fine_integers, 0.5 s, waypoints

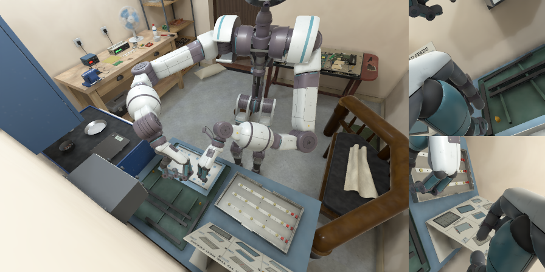R 772 -170 322, 58 4 -82, -23 97 -11, 8, tips 24 38 133, 26 79 135, 9 54 93. L 632 -116 167, 25 -7 -97, -96 7 -25, 14, tips 22 -41 153, 30 -75 155, 6 -76 155. Base. Camera 1038 142 992, -59 -33 -74, -38 92 -10
77238,-16993,32203,-3330,25051,-485,829,2417,3799,13290,2642,7905,13550,890,5431,9280,63172,-11551,16672,-20246,21990,-3385,1449,2175,-4066,15334,2963,-7548,15469,604,-7561,15486,0,0,0

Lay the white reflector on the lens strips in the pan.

77345,-16889,32087,-3297,25071,-533,827,2419,3781,13293,2643,7912,13546,889,5423,9281,62170,-28148,8748,-20578,24568,1285,1460,2184,-4037,15342,2962,-7565,15473,605,-7575,15493,0,5,-2
